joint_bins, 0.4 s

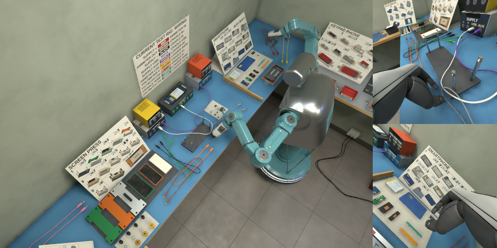R joints 151 72 -80 123 -83 100 -125, 469 -309 221, 0 4 -100, 100 -7 0, 11, tips 15 28 124, 15 65 125, 6 44 75. L joints 129 87 -99 126 -116 93 -53, 522 435 30, 34 -25 -91, -16 -96 21, 10, tips 16 -30 125, 16 -65 125, 7 -44 74. Torso joints 87. Base. Camera 243 1246 1474, 27 -46 -85, -86 -51 -1

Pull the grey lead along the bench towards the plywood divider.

128 128 128 128 128 128 128 30 128 128 128 128 128 128 128 128 128 125 124 127 123 126 125 129 26 128 128 128 128 128 128 128 128 128 128 128 128 128
